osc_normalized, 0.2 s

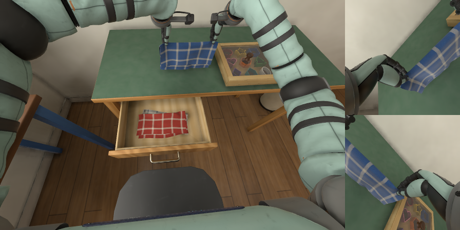R 659 -223 958, 0 0 -100, 100 0 0, 0, tips 12 39 104, 17 50 105, 4 48 105. L 660 -28 956, 0 0 -100, -100 0 0, 0, tips 14 -37 102, 17 -49 104, 3 -45 105. Base. Head -5 50. Camera 187 -8 1255, 44 -6 -89, -9 -100 2

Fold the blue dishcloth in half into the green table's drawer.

[0.003, 0.002, 0.022, 0.000, 0.000, 0.000, 1.00, 0.000, 0.000, 0.000, 0.000, 0.000, 0.000, 0.000, 0.000, 0.000, 0.003, -0.001, 0.026, 0.000, 0.000, 0.000, 1.00, 0.000, 0.000, 0.000, 0.000, 0.000, 0.000, 0.000, 0.000, 0.000, 0.000, 0.000, 0.000, 0.000, 0.000]
